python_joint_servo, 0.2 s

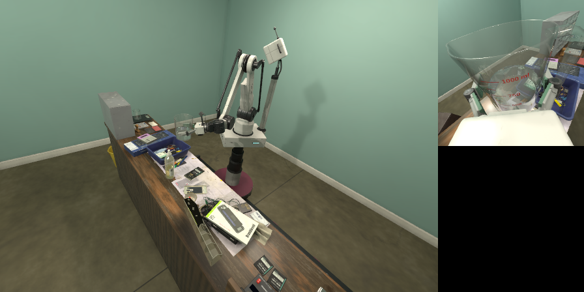R joints 38 24 148 -77 63 -96, 380 -544 332, -18 -96 -21, -98 18 0, 118. Torso joints 310. Base. Camera 1461 -511 902, -83 18 -53, 14 98 10
arm.servo_j([0.658, 0.414, 2.583, -1.336, 1.108, -1.676])
arm.gripper.move(0.118)
torso.move(0.310)
base.move(0.000, 0.000, 0.000)

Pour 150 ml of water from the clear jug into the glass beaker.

arm.servo_j([0.657, 0.414, 2.581, -1.337, 1.111, -1.677])
arm.gripper.move(0.086)
base.move(-0.032, -0.019, -0.126)
